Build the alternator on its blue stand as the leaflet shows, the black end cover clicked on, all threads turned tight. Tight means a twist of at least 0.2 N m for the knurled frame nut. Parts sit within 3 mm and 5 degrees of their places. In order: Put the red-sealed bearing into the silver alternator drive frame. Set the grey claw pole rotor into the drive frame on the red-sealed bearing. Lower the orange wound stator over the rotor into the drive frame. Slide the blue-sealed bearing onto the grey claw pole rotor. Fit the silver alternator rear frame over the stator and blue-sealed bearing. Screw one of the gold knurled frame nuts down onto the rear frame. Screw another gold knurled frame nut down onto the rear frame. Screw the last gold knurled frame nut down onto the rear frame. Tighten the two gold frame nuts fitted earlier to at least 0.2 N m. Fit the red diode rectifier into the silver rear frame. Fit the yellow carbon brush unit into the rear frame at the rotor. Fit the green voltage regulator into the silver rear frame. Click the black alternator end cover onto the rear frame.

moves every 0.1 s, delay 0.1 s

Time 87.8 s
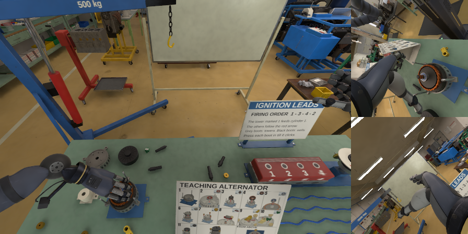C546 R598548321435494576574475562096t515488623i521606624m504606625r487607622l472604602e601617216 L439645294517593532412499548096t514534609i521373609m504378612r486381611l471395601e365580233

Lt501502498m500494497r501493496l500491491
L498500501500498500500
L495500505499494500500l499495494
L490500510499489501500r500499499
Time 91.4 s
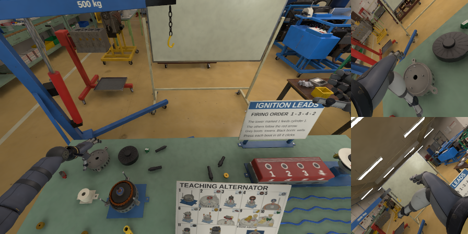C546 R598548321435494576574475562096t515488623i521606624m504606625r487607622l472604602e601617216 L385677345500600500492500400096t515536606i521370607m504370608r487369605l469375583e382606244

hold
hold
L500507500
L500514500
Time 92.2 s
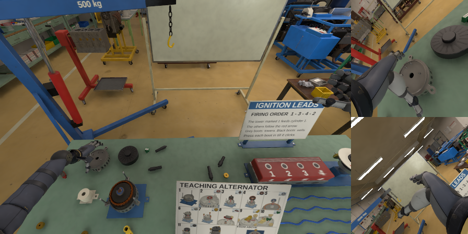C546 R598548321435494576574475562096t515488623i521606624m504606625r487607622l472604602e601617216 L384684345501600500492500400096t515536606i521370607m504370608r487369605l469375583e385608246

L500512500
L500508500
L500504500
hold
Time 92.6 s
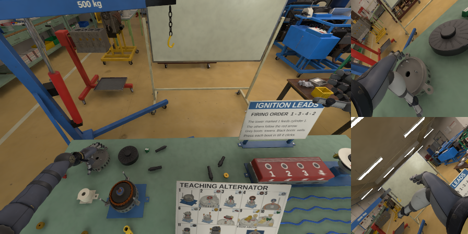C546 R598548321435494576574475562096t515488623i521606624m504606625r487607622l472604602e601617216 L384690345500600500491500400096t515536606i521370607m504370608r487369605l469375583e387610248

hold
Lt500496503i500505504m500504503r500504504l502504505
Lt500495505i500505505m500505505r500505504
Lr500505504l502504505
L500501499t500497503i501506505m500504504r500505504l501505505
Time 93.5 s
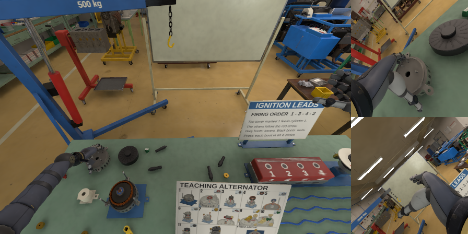C546 R598548321435494576574475562096t515488623i521606624m504606625r487607622l472604602e601617216 L384690345500600501492501400096t515529613i521378614m504379616r487379613l472384593e387610248

Lt500497502i500499499r500505504l500505504
Lt500496502r500506503l500505504
Lt500495503r500501500l500504503
Ll500505503
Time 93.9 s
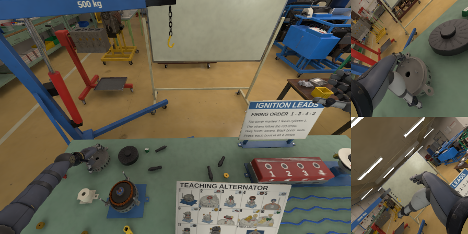C546 R598548321435494576574475562096t515488623i521606624m504606625r487607622l472604602e601617216 L384690345500600500491500400096t515525616i521378613m504378615r487384617l472390598e387610248

Lt500497502l500504503
Lt500498502l500504503
Lt500498501l500504502
Lt500498501l501504503
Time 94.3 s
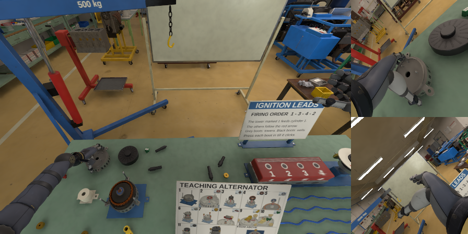C546 R598548321435494576574475562096t515488623i521606624m504606625r487607622l472604602e601617216 L384690345500600500491500400096t515521618i521377613m504378615r487384616l472395602e387610248

Lt500498501
Ll500499500
Ll500499500
Lt501499501l500501500
Lt500502499i500501501r500499500l500495497
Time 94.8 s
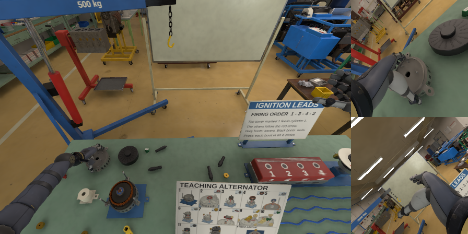C546 R598548321435494576574475562096t515488623i521606624m504606625r487607622l472604602e601617216 L384690345500600500491500400096t515519620i521377613m504378615r487384616l472397603e387610248

Lt500491502i500507504m500504502r500501500l500490493
Lt500475505i500515507m500508504r500503501
Lt501459504i500521508m500512504r501505502l500496497
Lt501460503i500521507m500511503
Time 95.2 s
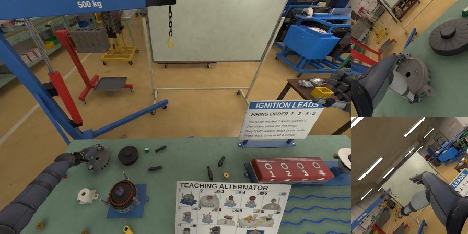C546 R598548321435494576574475562096t515488623i521606624m504606625r487607622l472604602e601617216 L384690345500600500491500400096t515515620i521380615m504380616r487384616l472390599e387610248

Lt501462503i499521507r501505502
Li499522507
Lm500511503
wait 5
L500498500
L500495500
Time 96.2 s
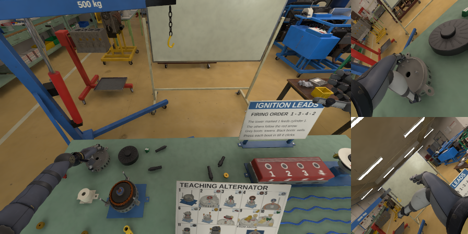C546 R598548321435494576574475562096t515488623i521606624m504606625r487607622l472604602e601617216 L384690345500600501491501400096t515513621i521381616m504381617r487385617l472388597e387610248

L500492501
L500489501
L500485500
L500479499
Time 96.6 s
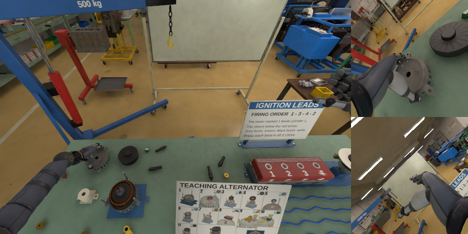C546 R598548321435494576574475562096t515488623i521606624m504606625r487607622l472604602e601617216 L385687344500600500491500400096t516513621i521381615m504381617r487385617l472388597e386609247

L500477500
L500480500t499462502m501511502r500506502
L500488500
hold
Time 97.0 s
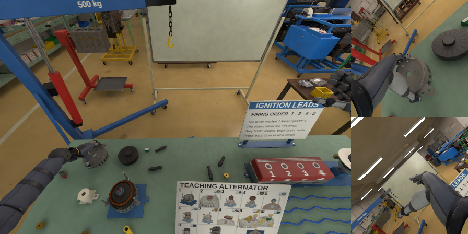C546 R598548321435494576574475562096t515488623i521606624m504606625r487607622l472604602e601617216 L384679345500600500492500400096t516513621i521381615m504381617r487385617l472388597e383607245

hold
hold
L505486496500504500500
L509473492500507500500
L510464489500509500500
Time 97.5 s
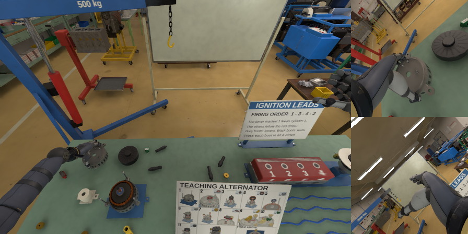C546 R598548321435494576574475562096t515488623i521606624m504606625r487607622l472604602e601617216 L385677344501600500489500401096t516513621i521381615m504381617r487385617l472388597e382606244

L512462488500510500500t498463502r501506502
L513461487500511500500
L513461488500511500500
L512461488500511500500
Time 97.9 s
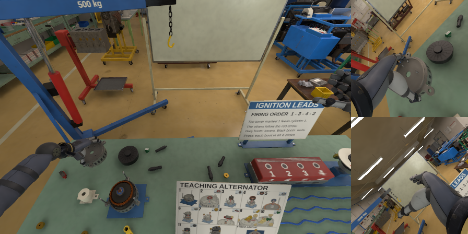C546 R598548321435494576574475562096t515488623i521606624m504606625r487607622l472604602e601617216 L390662339500600500475500403096t515513621i521381615m504381617r487385617l472388597e374597239

L513462487500511499500
L515463485500513499500
L517466483499515500500
L520473481499517500500
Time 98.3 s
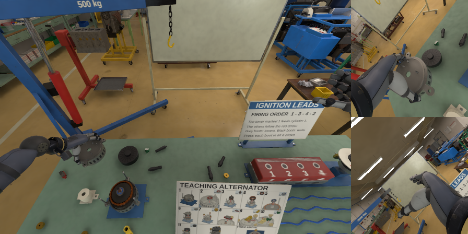C546 R598548321435494576574475562096t515488623i521606624m504606625r487607622l472604602e601617216 L395646334500600501459501409096t515513621i521381615m504381617r487385617l472388597e368587235

L522481480500518500500
L522490479500519499500
L522495479500519499500
L523499479499519500500
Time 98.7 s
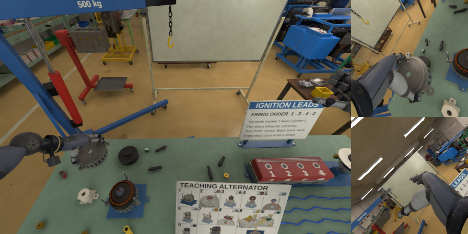C546 R598548321435494576574475562096t515488623i521606624m504606625r487607622l472604602e601617216 L404638325500600500437500422096t515513621i521381615m504381617r487385617l472388597e365579233

L522499479499519500500
L522499479500519500500
L522499479500519500500
L523499479500519499500
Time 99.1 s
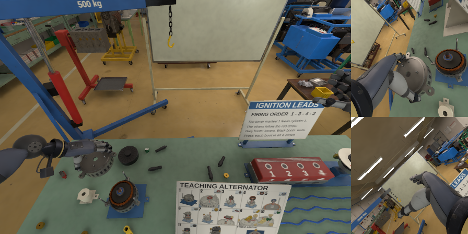C546 R598548321435494576574475562096t515488623i521606624m504606625r487607622l472604602e601617216 L413638316500600500418500443096t515513621i521381615m504381617r487385617l472388597e364578232

L523498479500519499500
L522498479499519500500i498523508m501511503r502506502
L523498479499519500500
L523499479500519499500
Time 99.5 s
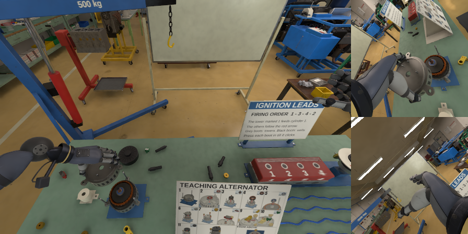C546 R598548321435494576574475562096t515488623i521606624m504606625r487607622l472604602e601617216 L423638307500600500405500468096t515513621i521381615m504381617r487385617l472388597e365580233

L523499478500519499500
L522499479500519500500
L521500480500518500500
L516510485499513500500t500464502i498523507r502507503
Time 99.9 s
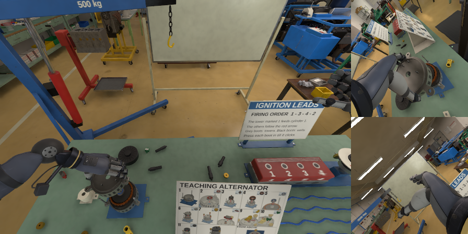C546 R598548321435494576574475562096t515488623i521606624m504606625r487607622l472604602e601617216 L432638298500600500400500496096t514512621i521380616m504380617r487385617l472388597e366584235

L510521491499508500500
L504528496
L502529499r501508503
L501524500
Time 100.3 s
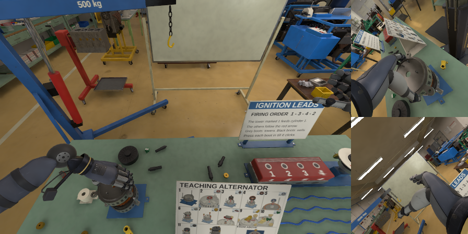C546 R598548321435494576574475562096t515488623i521606624m504606625r487607622l472604602e601617216 L437646294500600499401500510096t515513621i521381616m504381617r487385617l472388597e369590236

L500516499
L500507499r502506502
L500501500
hold
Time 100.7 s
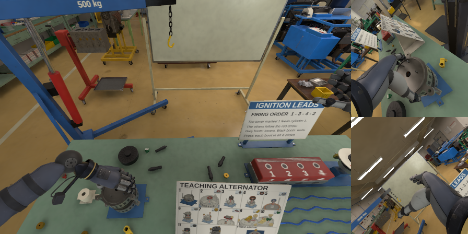C546 R598548321435494576574475562096t515488623i521606624m504606625r487607622l472604602e601617216 L437654294500600499400500510096t515513621i521381615m504381617r487385617l472388597e372594235

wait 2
L500499500
L500501500501500499500
L501503500
L501504500
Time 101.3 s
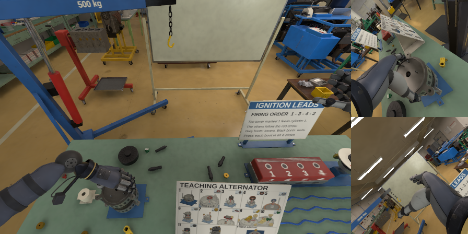C546 R598548321435494576574475562096t515488623i521606624m504606625r487607622l472604602e601617216 L437655294500600499400500510096t515513621i521381615m504381617r487385617l472388597e372594235

L500505500
L500505500
L500505500
L501504500
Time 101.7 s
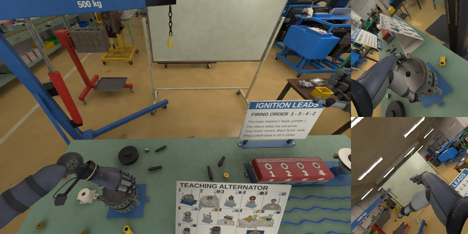C546 R598548321435494576574475562096t515488623i521606624m504606625r487607622l472604602e601617216 L437657294501600500400501510096t515513621i521381615m504381617r487385617l472388597e372595235

L501504499
L500504499
L500504500
L500504500
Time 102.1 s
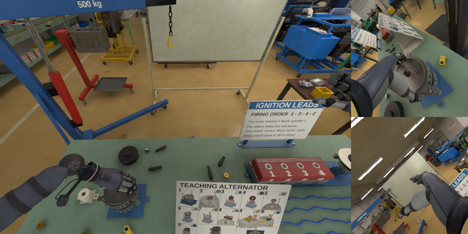C546 R598548321435494576574475562096t515488623i521606624m504606625r487607622l472604602e601617216 L437660294501600500400501510096t515513621i521381615m504381617r487385617l472388597e373596235

L500504500501500500500
hold
hold
L500501500t500468503i498521507m501510502
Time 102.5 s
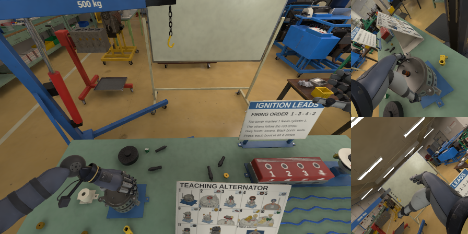C546 R598548321435494576574475562096t515488623i521606624m504606625r487607622l472604602e601617216 L437661294501600500400501510096t515513621i521381615m504381617r487385617l472388597e373597234

Lt500486503i499509504m500504501r501503501
Lt500501500i500499500m500499500r500499500
Lt500501499i500498499m500498499r500498499l500498499
L500500500t500502498i500497497m500497497r500497498l500497497
Lt499502498i500497496m500496496r500496497l500496496
Lt500510495i500492493m500492493r500493494l499488488
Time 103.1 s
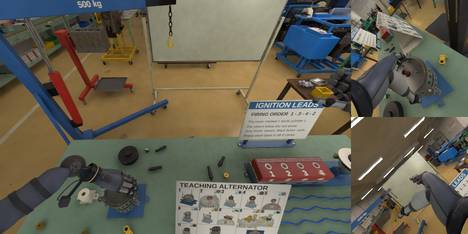C546 R598548321435494576574475562096t515488623i521606624m504606625r487607622l472604602e601617216 L437662294501600500400501510096t516516620i521378614m504378615r487383616l472388596e373597235

Lt499516490r500492493l498490490
Lt497513492i500498499m500498499r500492494l498494494
Lt500506494l499498497
Lt501502498i500502502l500499499
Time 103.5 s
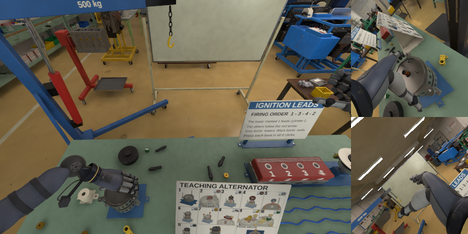C546 R598548321435494576574475562096t515488623i521606624m504606625r487607622l472604602e601617216 L437662294501600500400501510096t515529613i521371608m504371609r487375610l470378587e373597235

L500496500i500501501r500500499
L500491499
L500482500
L500475500
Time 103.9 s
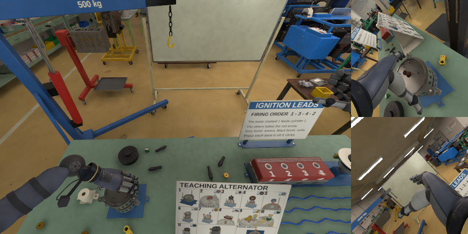C546 R598548321435494576574475562096t515488623i521606624m504606625r487607622l472604602e601617216 L437660294501600500400501510096t515533609i521373610m504373611r487372607l470377586e373596235

L500472500
L500473500
L500481500
hold
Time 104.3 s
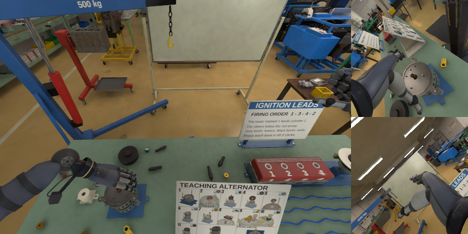C546 R598548321435494576574475562096t515488623i521606624m504606625r487607622l472604602e601617216 L437649294501600501400500510096t515533609i521373610m504373611r487372607l470377586e370591235

L500499500
hold
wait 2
Ri501500500r500487501l500497502
Ri502500500m501500500r500460494l502476507
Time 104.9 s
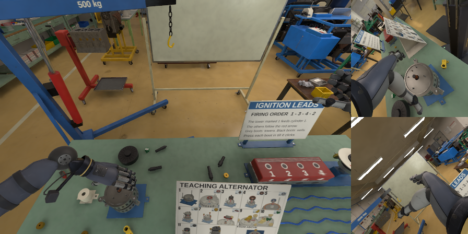C546 R598548321435494576574475562096t515488623i521606624m504606625r487607622l472604602e601617216 L437647294501600500400501510096t515533609i521373610m504373611r487372607l470377586e369590235

Ri502500500m502500500r502440468l506444494
Rm502500500r503450451l507440465
Rr503477455l504464454
Rl501492468
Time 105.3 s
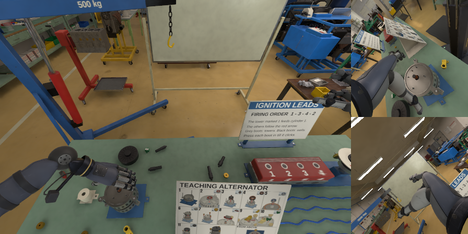C546 R598548321435494576574475562096t515488623i523605624m506606625r489544591l477547595e601617216 L437647294501600500400501510096t515533609i521373610m504373611r487372607l470377586e369590235

Rl500501486
Rt500501501i500497501m500498500r500500497
R499500500501499497500t500510501i500487501m500490500l501500497 L501496506502497500500
R498499500502497493500t500512501i500486501m500488500 L503491514504493500500
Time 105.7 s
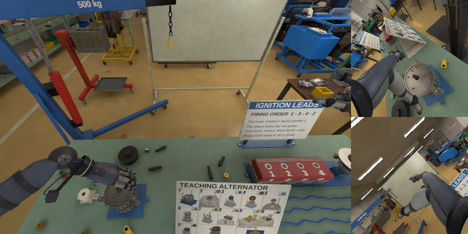C546 R598548321435494576574475562096t515488623i523605624m506606625r490540567l478539561e601617216 L437647294501600500400501510096t515533609i521373610m504373611r487372607l470377586e369590235

R497499500504496488500t500515501i501489500m500488500 L505486522507490499500
R497498501505495485500t500513500i501490500m500488500 L507483527510487499500
R497499501506494484500t500513500i500489500m500488500 L507481530511485499500
R496499501506494483500t500512500i500489500m500488500 L506480531511485499500
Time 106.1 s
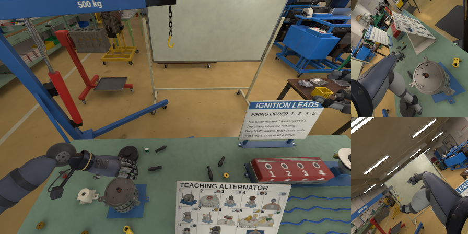C546 R596548321430501572566461564069t515505624i524588626m506591625r490540566l479539560e605614214 L439642303501599510400501496096t515533609i521373610m504373611r487372607l470377586e370590236

R495499501506494482500t500505500i500496500m500495500 L503479531510484498500
R494498501506494482500t500503500i500496500m500495500 L500478529509483498500
R494498501506494483500t500499500i500499500m500499500 L496478526507482497500
R495498500505494483500t501513499i499492499m500493499r500501498l500500498 L493477525506482497500
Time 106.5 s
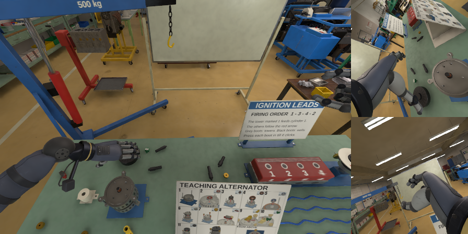C546 R594548322426513566547440565050t515515624i524579626m506580625r490540566l479539560e607613218 L441633316499597524404506473096t515533609i521373610m504373611r487372607l470377586e371592238

R495498500505494482500t500501500i500499500m500499500r500501500l500501500 L489477522505482496500
R495498500506494482500t499500500m500499500 L486476520505482496500
R494499500506494483500r500500501l500500501 L483476517504482497500e501502497
R494499501506494483500t500498500 L481476516504482497500e501502497
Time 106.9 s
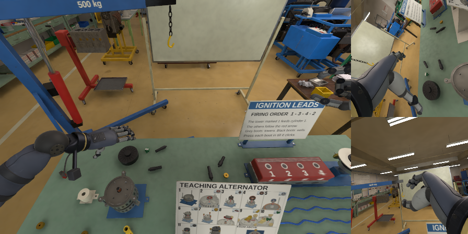C546 R592548322426528561524426563043t515518624i524576626m506577625r490541566l479540559e610612225 L436623326497595531415514449096t515533609i521373610m504373611r487372607l470377586e371592238

R494498501505494483500 L478477513504482496500
R495498500505494483500 L474477510504482496500
R494498500506494483500 L470476505503482497500
R494498500506494482500 L466476502503482497500
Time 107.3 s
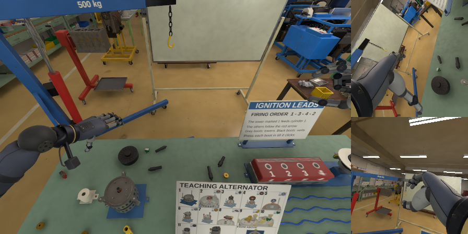C546 R590548322429541557499418558045t515517624i524577626m506577625r490540566l479539560e614608230 L427613332494594535433522429096t515533609i521373610m504373611r487372607l470377586e370592235

R494498500506494482500 L463476499504482497500e498498482
R494499500505494483500 L461478496504482497500e501503480
R494499500505494483500 L465481495503485497500e503505484
R494498500506494483500 L472484496503488498500e503504489
